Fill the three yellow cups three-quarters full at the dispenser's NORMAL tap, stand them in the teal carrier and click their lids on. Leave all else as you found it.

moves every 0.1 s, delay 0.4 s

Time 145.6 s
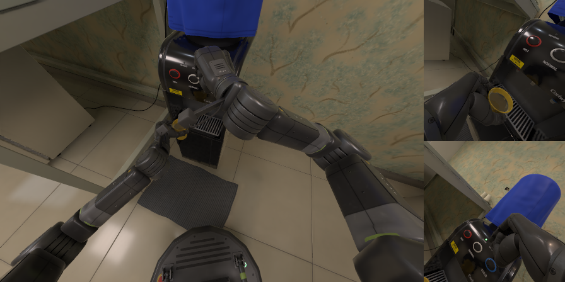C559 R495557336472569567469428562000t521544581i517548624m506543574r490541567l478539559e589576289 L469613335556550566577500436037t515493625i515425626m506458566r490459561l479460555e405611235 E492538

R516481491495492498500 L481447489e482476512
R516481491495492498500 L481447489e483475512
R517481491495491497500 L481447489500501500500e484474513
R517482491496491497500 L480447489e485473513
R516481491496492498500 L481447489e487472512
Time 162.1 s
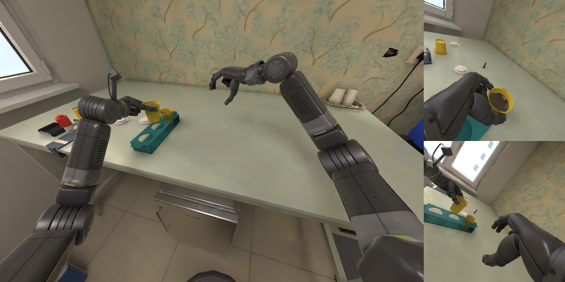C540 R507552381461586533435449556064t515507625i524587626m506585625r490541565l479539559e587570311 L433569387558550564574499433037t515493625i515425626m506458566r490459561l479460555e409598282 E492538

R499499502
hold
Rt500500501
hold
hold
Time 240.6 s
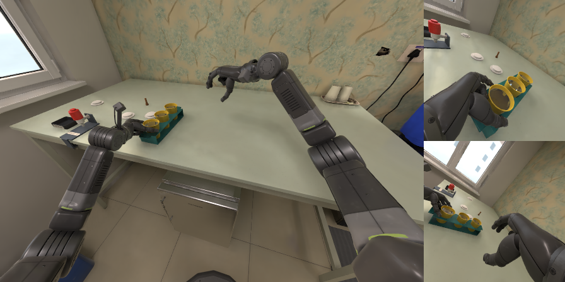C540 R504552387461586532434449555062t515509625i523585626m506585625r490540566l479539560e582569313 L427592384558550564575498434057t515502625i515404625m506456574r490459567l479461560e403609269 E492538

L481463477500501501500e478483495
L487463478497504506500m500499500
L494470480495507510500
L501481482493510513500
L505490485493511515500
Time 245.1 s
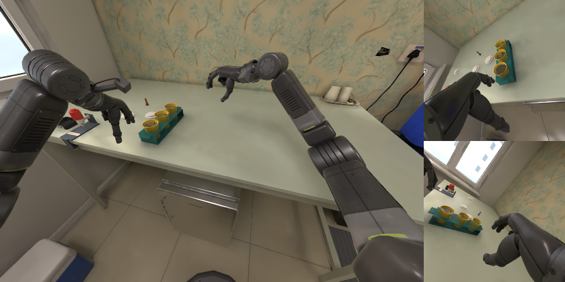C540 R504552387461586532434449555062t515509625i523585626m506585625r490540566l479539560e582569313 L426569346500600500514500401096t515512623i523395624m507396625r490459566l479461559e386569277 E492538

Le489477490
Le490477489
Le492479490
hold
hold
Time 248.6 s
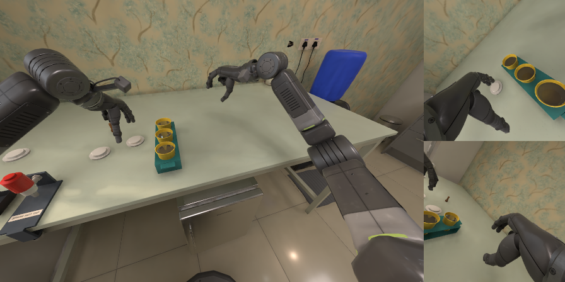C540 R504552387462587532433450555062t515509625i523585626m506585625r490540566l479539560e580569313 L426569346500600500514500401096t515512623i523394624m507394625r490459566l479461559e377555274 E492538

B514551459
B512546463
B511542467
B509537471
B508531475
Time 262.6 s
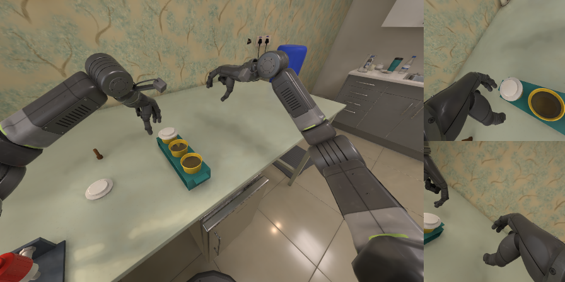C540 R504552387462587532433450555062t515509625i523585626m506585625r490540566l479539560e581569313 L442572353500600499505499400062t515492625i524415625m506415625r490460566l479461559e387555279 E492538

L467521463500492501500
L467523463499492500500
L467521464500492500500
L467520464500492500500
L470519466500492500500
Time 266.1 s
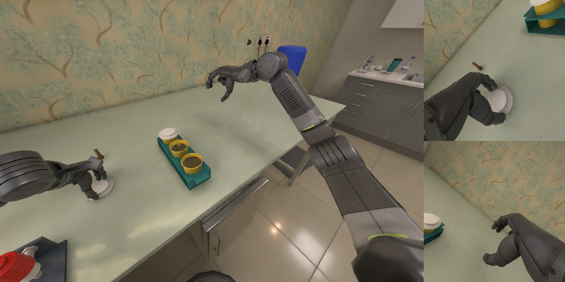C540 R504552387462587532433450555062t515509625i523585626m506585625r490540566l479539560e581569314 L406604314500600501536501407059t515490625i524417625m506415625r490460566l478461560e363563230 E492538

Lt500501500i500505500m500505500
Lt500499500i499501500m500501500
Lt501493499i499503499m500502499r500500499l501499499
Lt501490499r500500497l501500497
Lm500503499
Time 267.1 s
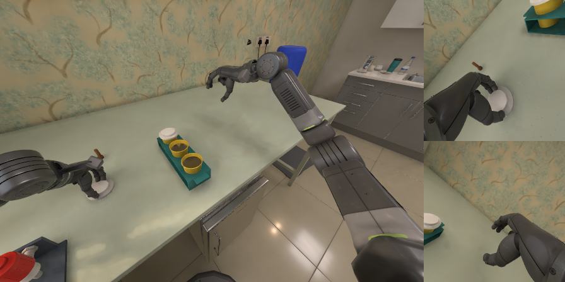C540 R504552387462587532433450555062t515509625i523585626m506585625r490540566l479539560e581569314 L406604314500600500536500407049t515487624i524422625m506423625r490460563l479461557e363563231 E492538

L501494499
L501484499t500493500r500499499l500499499
L508473504500501500500
L520468510500504500500
L533468516500507501500t500492499m500503500r499499499l500499499e508499542
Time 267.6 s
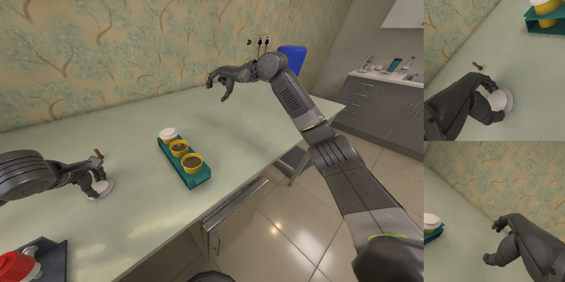C540 R504552387462587532433450555062t515509625i523585626m506585625r490540566l479539560e581569314 L406604314500600500536500407049t515487624i524423625m506423625r490460560l479461554e363563230 E492538

L540470520500509501500e512495548
L544472521500510500500e516495550
L545471522500511500500r500499499
L544472521500511500500
L543472521500510500500
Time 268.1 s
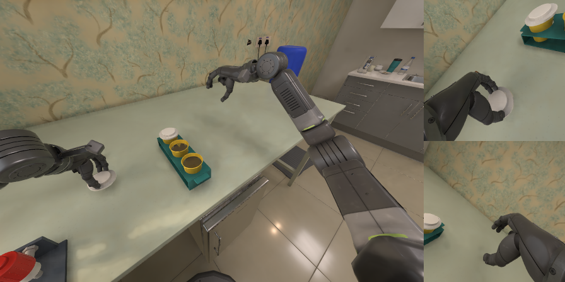C540 R504552387462587532433450555062t515509625i523585626m506585625r490540566l479539560e582569314 L414591318500600500530500405049t515487625i524423625m506423625r490459558l479459553e366561245 E492538

L544474521500510500500
L545476522501511500500
L546479522501511500500
L547482523500511499500e532488534
L548485523500511499500e534488532
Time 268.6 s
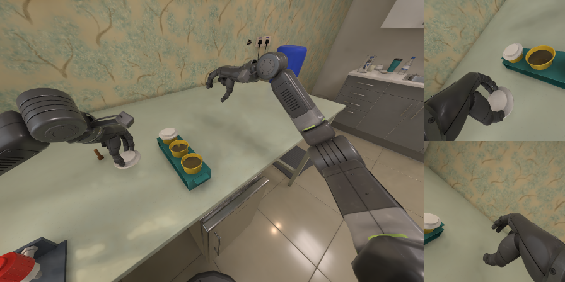C540 R504552387462587532433450555062t515509625i523585626m506585625r490540566l479539560e582569314 L435578329500600499512499401049t515487624i524423625m506423625r490458558l478459552e378558269 E492538

L546487523501511500500e535490529
L539488519501509500500e531491523
L529490514501507500500
L517494508500504499500
L507497502
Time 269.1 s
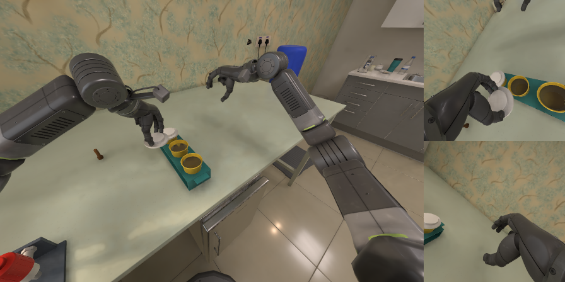C540 R504552387462587532433450555062t515509625i523585626m506585625r490540566l479539560e581569313 L458569341500600499493499400049t515487624i524423625m506423625r490458558l478459552e394552285 E492538

L501498500
L499499499501500500500
hold
L500501498
L500509499
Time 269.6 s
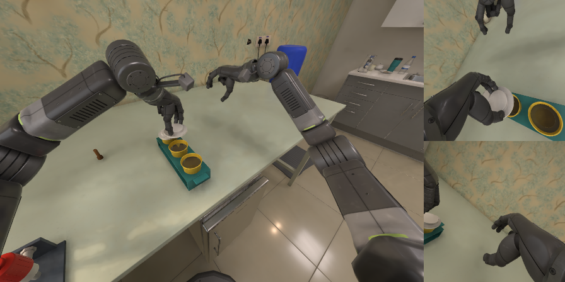C540 R504552387462587532433450555062t515509625i523585626m506585625r490540566l479539560e581569313 L469566347500600499485499401049t515487624i524423625m506423625r490458558l478459552e400550290 E492538

L499519499
L498527500499500501500
L498530500
L498528499
L499522499
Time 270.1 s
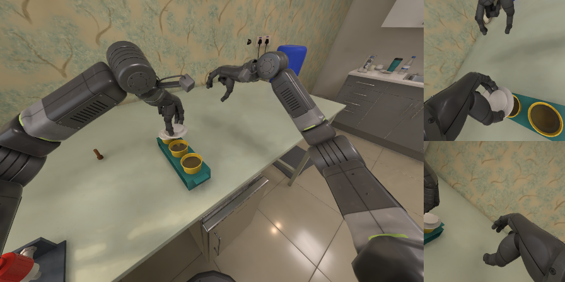C540 R504552387462587532433450555062t515509625i523585626m506585625r490540566l479539560e581569313 L469568347500600500485500401049t515487624i524423625m506423625r490458558l478459552e400552290 E492538

L500514499
L500510499
L500508499
L500509499
L499510498
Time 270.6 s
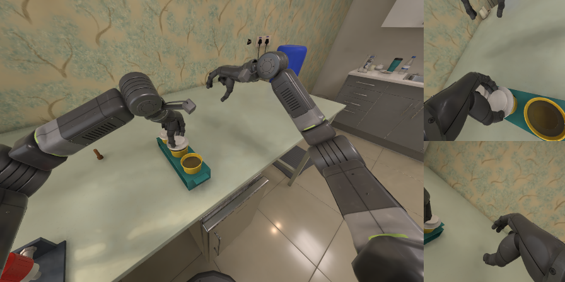C540 R504552387462587532433450555062t515509625i523585626m506585625r490540566l479539560e581569313 L468581347499600499485498401049t515487624i524423625m506423625r490458558l478459552e398559289 E492538

L499513498
L499513499
hold
hold
L499508499
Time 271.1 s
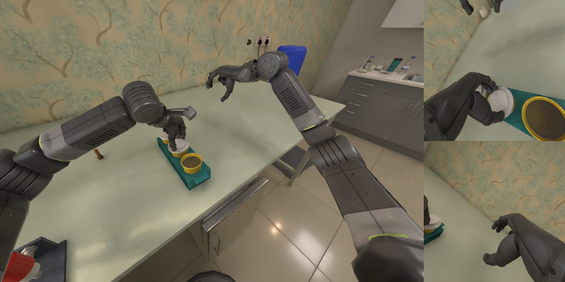C540 R504552387462586532434450555062t515509625i523585626m506585625r490540566l479539560e581569314 L468584348499600500485500401049t514487624i524423625m506423625r490458558l478459552e398561289 E492538

L499504499
L499499499
L499496499
L500495498
hold
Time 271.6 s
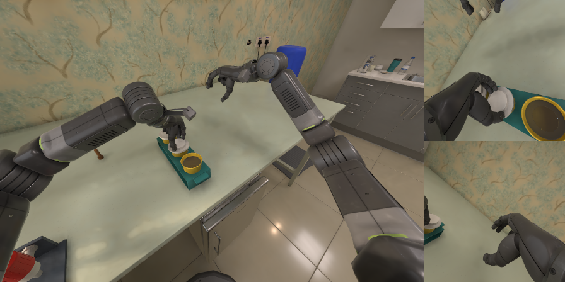C540 R504552387462587532433450555062t515509625i523585626m506585625r490540566l479539560e581569314 L468584348500600500485500401049t514488624i524424625m506424625r490458558l478459552e398561289 E492538

hold
hold
hold
hold
L499500499
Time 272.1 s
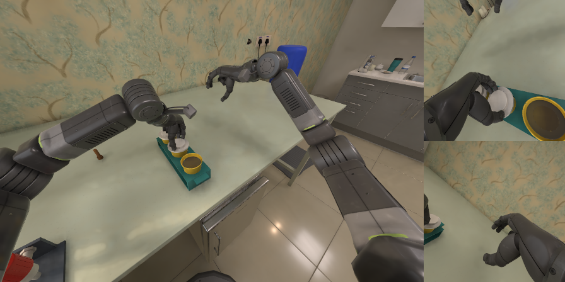C540 R504552387462587532433450555062t515509625i523585626m506585625r490540566l479539560e581569313 L468583347499600499485498401049t514487624i524423625m506423625r490458558l478459552e398560289 E492538

L499502499
hold
L500501499
hold
hold
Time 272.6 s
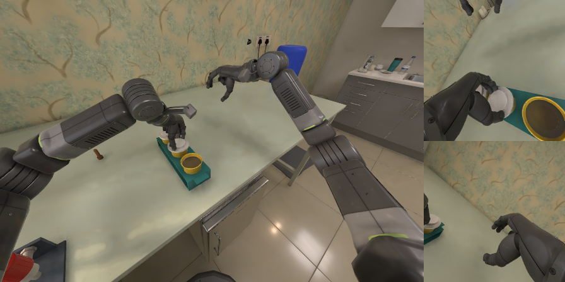C540 R504552387462587532433450555062t515509625i523585626m506585625r490540566l479539560e581569313 L468583347499600499485499401049t515487624i524423625m506423625r490458558l478459552e398560289 E492538

Lt500496500i500502500m500502500
Lt500499500i500499500m500500501
Lt500501500m500499500
Lt500502500i500498500m500498500
Lt500502500i500498500m500497500
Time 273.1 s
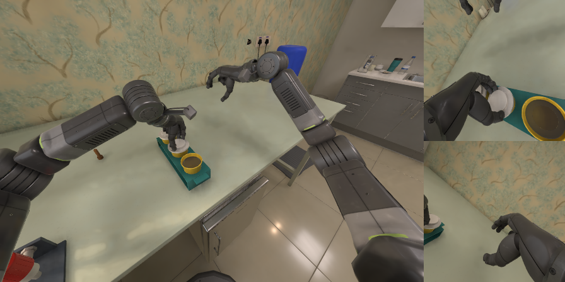C540 R504552387462587532433450555062t515509625i523585626m506585625r490540566l479539560e581569314 L468584347499600499485499401049t515487624i524423625m506423625r490458558l478459552e398561289 E492538

Lt500503500i500496500m500496500
Lt500506500i500491500m500491500r500500502l500501502
Li499491500m500491500r500500504l501502503
Lt500503500i499492500m500491500r500501503l500501505
Li499499500
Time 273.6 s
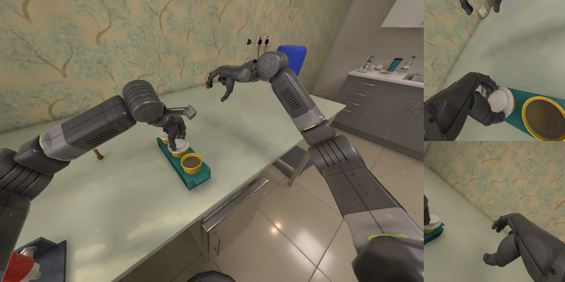C540 R504552387462587532433450555062t515509625i523585626m506585625r490540566l479539560e581569314 L468584347499600499485499401053t515489624i524422625m506422625r490458558l478459552e398560289 E492538

Lt501499500i500502500m500499500r500500502l500500503
Lt501498500m500503500r500500502
L500492498l501500502
L500480498t500498500r500500502e501487501
L492472495500498500500m500501500r500500502
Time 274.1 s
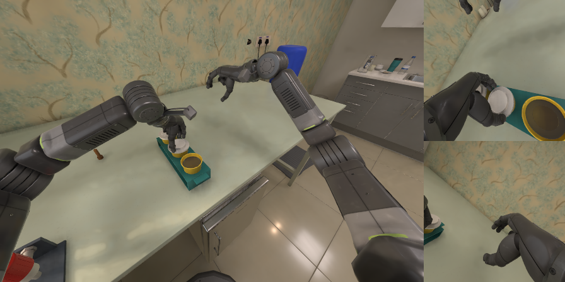C540 R504552387462587532433450555062t515509625i523585626m506585625r490540566l479539560e581569313 L468584347499600499485498401068t515494624i523412625m506411625r490459561l478460557e398561289 E492538

L477472489500495500500r500500502l500500501
L462480482500492500500
L451489478501489500500r500501501
L448497476500488500500r500501501
L447501475500488500500
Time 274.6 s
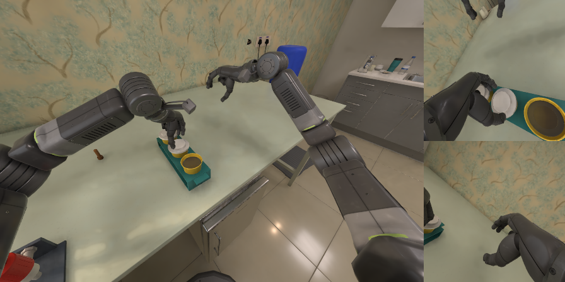C540 R504552387462586532433450555062t515509625i523585626m506585625r490540566l479539560e581569313 L466577346499600498486498401063t515492624i524414625m506414625r490459564l479461559e396556288 E492538

L448503475500488500500e466503462
L448505476500488500500e468502459
L449506476500488500500
L449507476500488500500
L450508476499488501500
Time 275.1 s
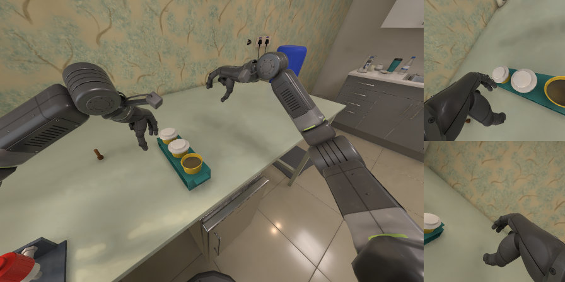C540 R504552387462587532433450555062t515509625i523585626m506585625r490540566l479539560e582569313 L443574336499600499505499400063t515492624i524414625m506414625r490460566l478461560e380557272 E492538

L449508476499488501500
L449507476500488500500
L449507476500488500500
L450507476500489500500
L450507476500489500500
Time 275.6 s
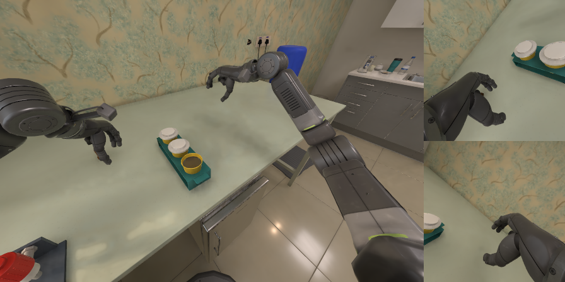C540 R504552387462587532433450555062t515509625i523585626m506585625r490540566l479539560e582569314 L417577324499600499525499403063t515492624i524414625m506414625r490460566l478461560e368558250 E492538

L449507476500488500500
L450507477500488501500
L451507477500488501500
L451507476500488500500
L450507476500488500500
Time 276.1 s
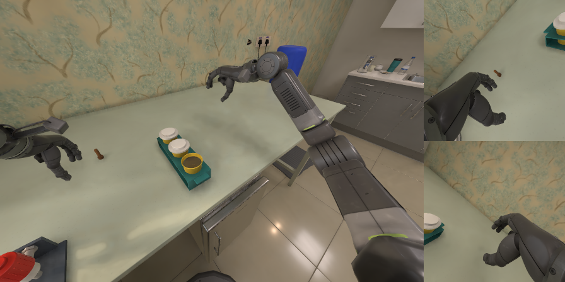C540 R504552387462587532433450555062t515509625i523585626m506585625r490540566l479539560e582569314 L392582312500600499544499410063t515492624i524414625m506414625r490460566l478461560e363557224 E492538

L450507476500488500500e505494466
L449507476501488501500
L449507476501488501500
L450507476500488501500
L450507477500488500500
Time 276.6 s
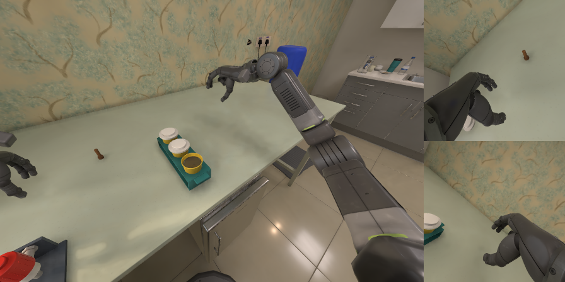C540 R504552387462587532433450555062t515509625i523585626m506585625r490540566l479539560e582569314 L366586301500600499562499421063t515492624i524414625m506414625r490460566l478461560e364553205 E492538

L452507477500488500500
L452507478500489500500
L458505480500490501500
L468504485500492501500e501501497
L481501490500495501500e500504499
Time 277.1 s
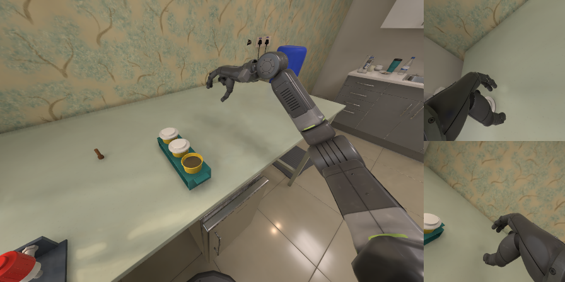C540 R504552387462587532433450555062t515509625i523585626m506585625r490540566l479539560e582569314 L341590290501600500576499435063t515492624i524414625m506414625r490460566l478461560e367550195 E492538

Le500504499
L500499499
hold
hold
L501498500
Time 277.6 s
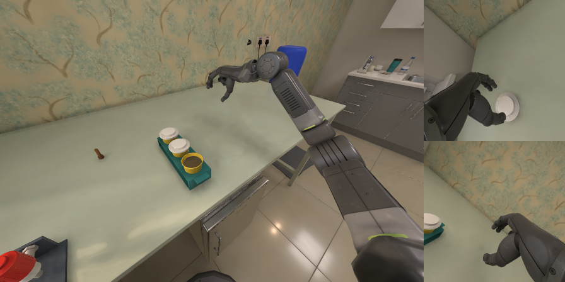C540 R504552387462587532433450555062t515509625i523585626m506585625r490540566l479539560e582569314 L324593282500600500584500446063t515492624i524414625m506414625r490460566l478461560e368551193 E492538

hold
L503503499
L506511498
L507517497
L505519497
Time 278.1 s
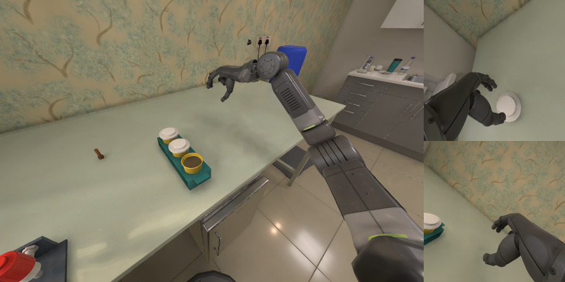C540 R504552387462587532433450555062t515509625i523585626m506585625r490540566l479539560e582569314 L324593282500600500584500446063t515492624i524414625m506414625r490460566l478461560e368551193 E492538

L503518498
L502516499
L502510500
L501505499
hold
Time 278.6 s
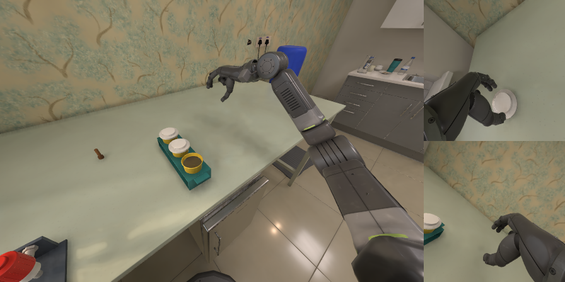C540 R504552387462587532433450555062t515509625i523585626m506585625r490540566l479539560e582569314 L326600281500600500584500446063t515492624i524414625m506414625r490460566l478461560e369550191 E492538

hold
hold
hold
hold
L501499501m500501500
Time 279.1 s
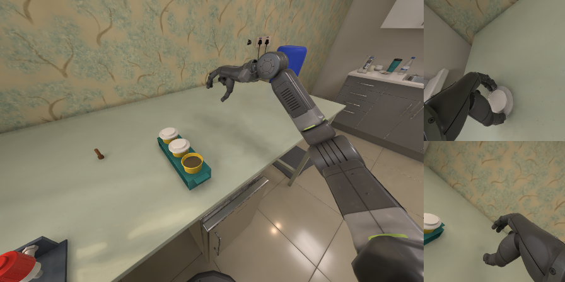C540 R504552387462587532433450555062t515509625i523585626m506585625r490540566l479539560e582569314 L326604281500600500584500446063t515492624i524414625m506414625r490460566l478461560e369550191 E492538

hold
hold
hold
Lt500497500i500503500m500503500
Lt500495500i500505500m500505500
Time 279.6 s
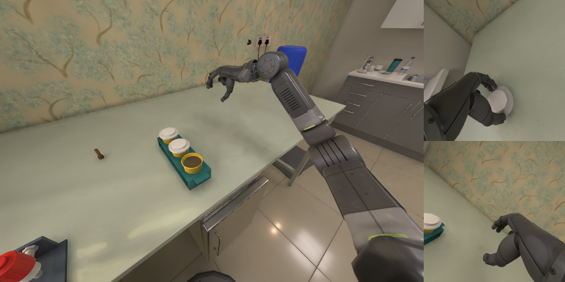C540 R504552387462587532433450555062t515509625i523585626m506585625r490540566l479539560e582569314 L326604281500600500584500446062t515492624i524414625m506415625r490460566l478461560e368550192 E492538

Lt500495500i500505500
Lt500499500i500505500m500501500
L501499500i500505500
Lt500498500i500501500
Lt500493500i500503500m500503500r500500499l500500498
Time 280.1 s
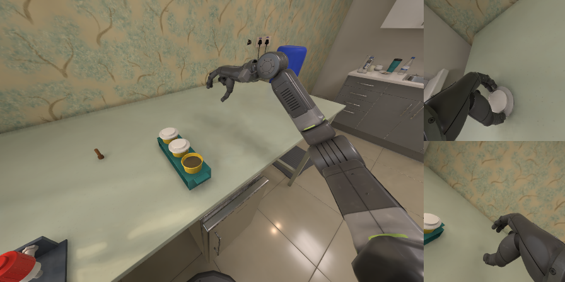C540 R504552387462587532433450555062t515509625i523585626m506585625r490540566l479539560e582569314 L326604281500600500584500446060t515491624i524417625m506416625r490460566l478461560e368550192 E492538

Lt500491500m500504500r500500497l501500497
hold
Lm500504499r500500497l501499497
Lr500500497
Ll500500498
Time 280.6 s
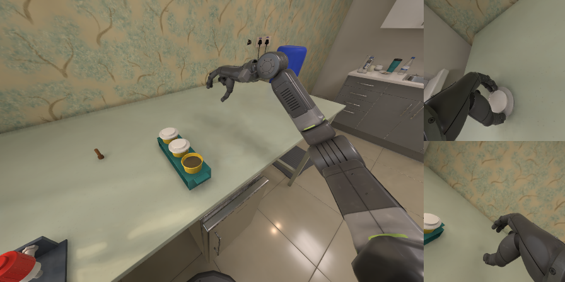C540 R504552387462587532433450555062t515509625i523585626m506585625r490540566l479539560e582569314 L326604281500600500584500446059t515491624i524419626m506416626r490460565l478461559e368550192 E492538

Lr500500497l500500498
hold
L501497500
L502487500r500499498l500499498
L504476501
